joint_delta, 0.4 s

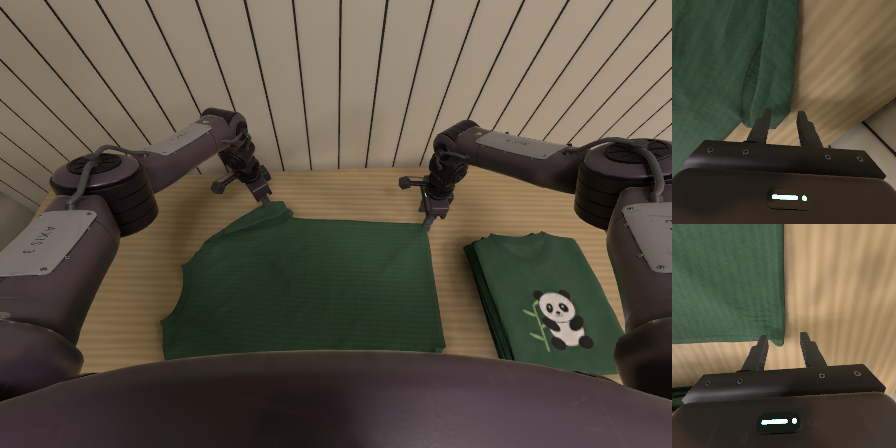R joints 78 28 -113 56 -60 6 -148, 575 -258 49, 0 0 -100, 100 0 0, 46. L joints 71 17 -95 34 -63 1 52, 637 215 56, 9 -7 -99, 82 57 3, 37. Torso joints 839. Base. Head 0 58. Camera 127 0 735, 53 0 -85, 0 -100 0

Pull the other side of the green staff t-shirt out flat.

R476478493457521509489500 L482394373313543647537500 B500500500 E499500
